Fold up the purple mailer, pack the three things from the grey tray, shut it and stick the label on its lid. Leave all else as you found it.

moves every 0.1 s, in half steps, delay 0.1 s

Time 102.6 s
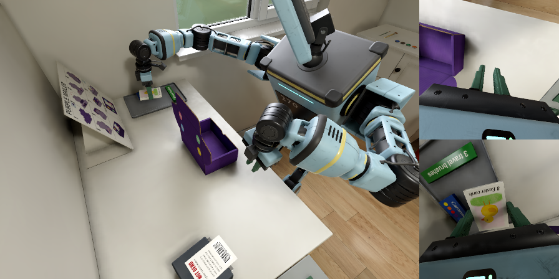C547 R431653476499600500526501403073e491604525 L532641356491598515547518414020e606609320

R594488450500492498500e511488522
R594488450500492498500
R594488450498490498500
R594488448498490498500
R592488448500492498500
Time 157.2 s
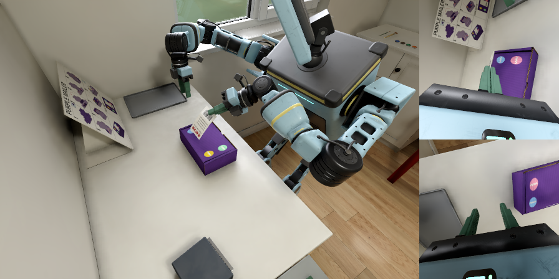C547 R473641456509598484548482414047e495603534 L500632411416553510553579530000e581616337

R505504482498500498483 L500510498
R512508459494500496500 L502522498
R521512431488500492500 L504532498
R528514411484500491500 L504536500
R532516401482500491500e480496445 L506538502
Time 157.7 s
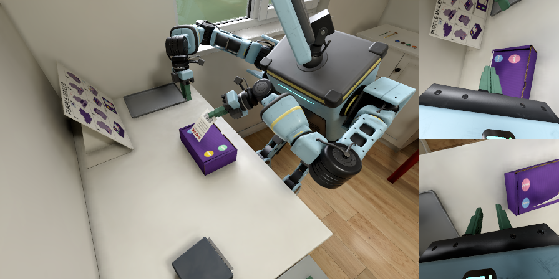C547 R476642447512597480547477415030e493603529 L500636411416553510553579530000e581619337

R532516399482500491500e482496443 L508538504
R530516403482500491500e484500447 L508538504
R527520415484500491500 L508538504
R516532443 L508536506
R509548472494500498500 L508536506
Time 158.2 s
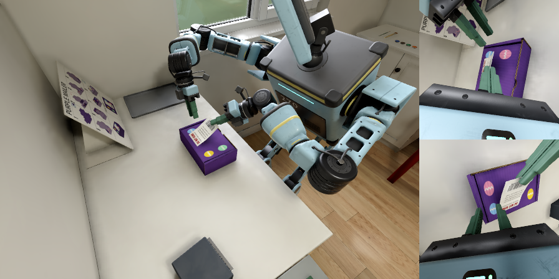C547 R483647422520592465545460420030e488603515 L502646412416553510553579530000e582625337

R504544492 L506530504
R502530500 L504520502
R500514500
hold
hold
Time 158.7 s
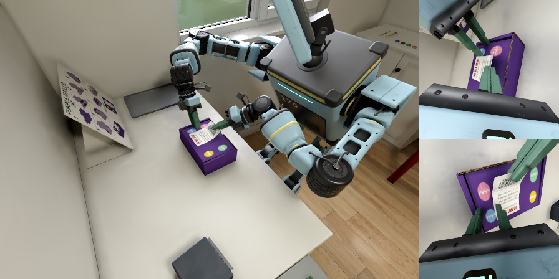C547 R485655418520591463544458421030e487607513 L503653413416553510553579530000e582630337

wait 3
L498500498
hold
hold
L498502500500502500515
hold
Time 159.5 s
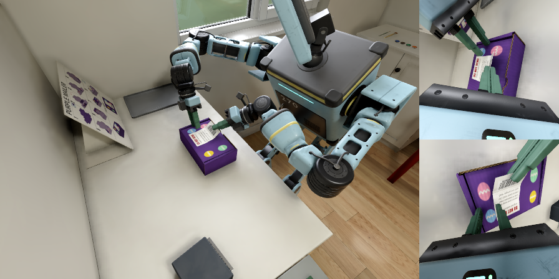C547 R485655418520591463544458421030e487607513 L503653412416553510553579530007e582630336

L500500500
hold
hold
hold
L514494505
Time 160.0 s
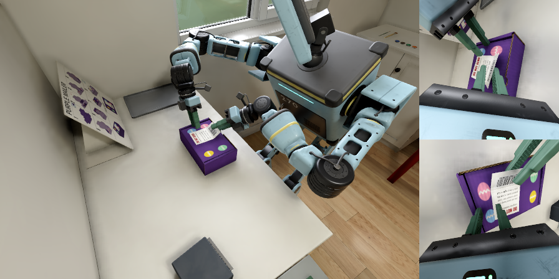C547 R485655418520591463544458421030e487607513 L503653412416553511553579530015e582630336

L528486509502500498500e502488496
L536480503504500496500e506478494
L542476490506498490500
L544468460511498478500
L547462430519500465500
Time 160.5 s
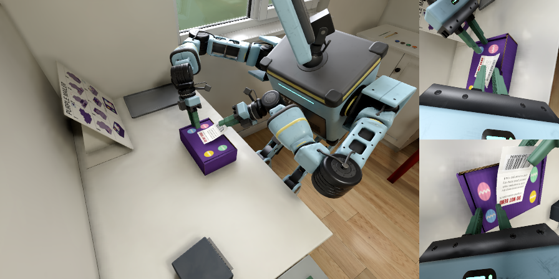C547 R485655418520591463544458421029e487607513 L512648412419557512558575533015e584626334

L548466410521500463500
R498502500 L546476402519500465500
R498488500 L542484404517502471500
R500474494504500502500 L536488410515500475500
R501470474516500509500 L527494435511500482500
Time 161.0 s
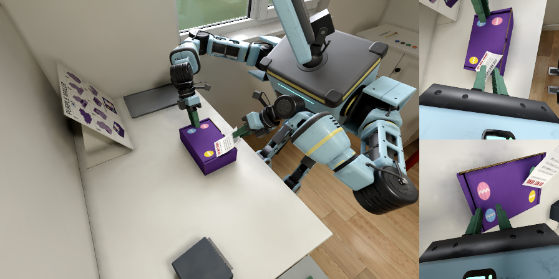C547 R484652417520591464544459420030e487606512 L525640385441577524577546544015e609621318

R502480452531500517500e502444402 L516496461506500490500
R501490438541500522500e510440365 L507500480502500494500e518492493
R503494434545500526500 Le506492498
R502496450535500521500
R501496470521500513500
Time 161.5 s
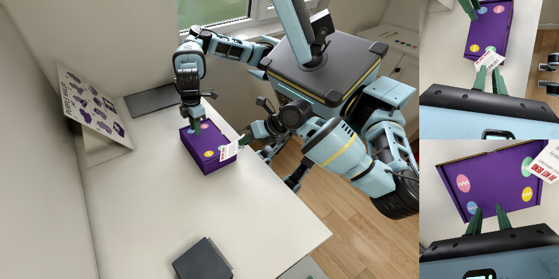C547 R485649403503600496549495413030e490594481 L527640380445579526580541545015e613620316

R500500488508500506500
hold
hold
hold
L500498500494510504500
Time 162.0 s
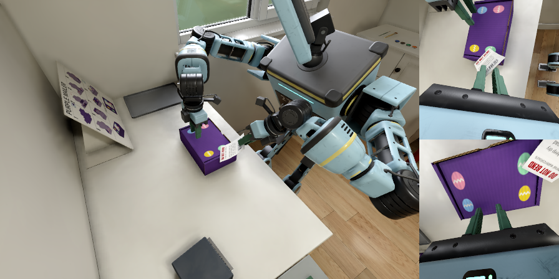C547 R485649401500600500549500413030e492593477 L527640380445579526580541545015e613620316

L498498500486520507500
L496498500480526509500
L496498502478530509500
L498498502478532509500
L498498502478530511500
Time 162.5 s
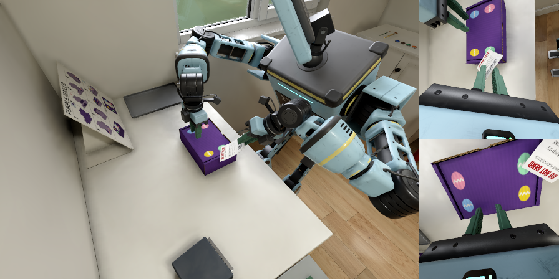C547 R485649401500600500549500413030e492593477 L527639380445579526583551520015e612619316

L498498500480530511500
L498498502482526509500
L498498500488516504500
hold
hold
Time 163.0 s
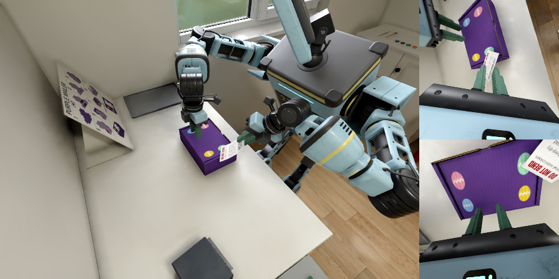C547 R485649401500600500549500413030e492593477 L526639381445579526581558494015e612619317

hold
L500500500500500500485
hold
hold
hold
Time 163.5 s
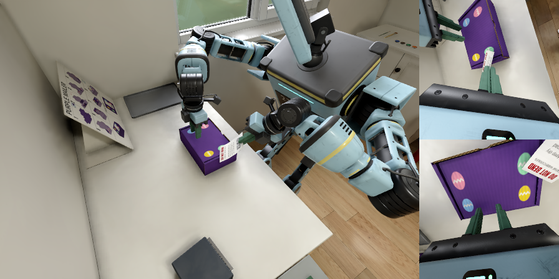C547 R485649401500600500549500413030e492593477 L526639381445579526581558494000e612619317

hold
hold
R487496517506500494500 L492484506502492506500
R469490535509500486500 L483470515502484510500
R454484552513500477500 L467468531501478514500
R447482562517500473500 L454476548497470516500e437472531
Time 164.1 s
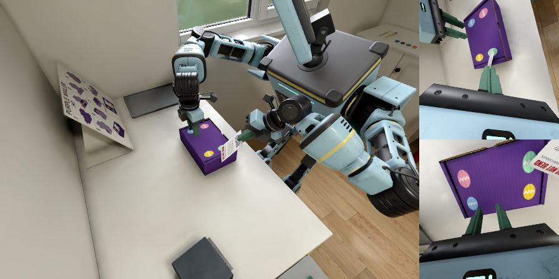C547 R482648405505600503549500413030e491594478 L525636382441577524579561499000e610618317

R454484552515500477500 L443490562497464518500e416472547
R471490533509500486500 L437498571497464518500e403478564
R489494514 L437502573497462516500e397476580
R496500504502500498500 L439506571495462516500
R500498500 L445504566495466516500
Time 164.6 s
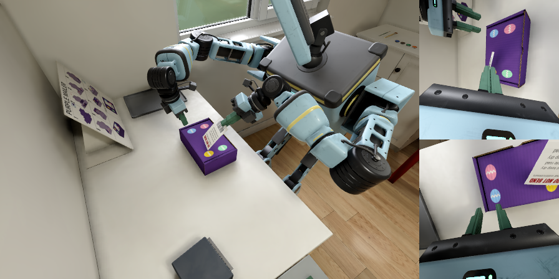C547 R473645416522597513549500413030e490597479 L508633400425566497564573522000e582610337

L454510554496472512500
L473522533498482508500
L491538516
L504548506
L510548506
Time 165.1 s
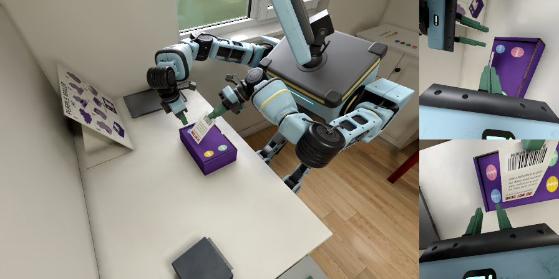C547 R473645416522597513549500413030e490597479 L500640410422560482554579531000e572612348

L512548508500500500500
L512544508
L510538506
L506526504
L504514504
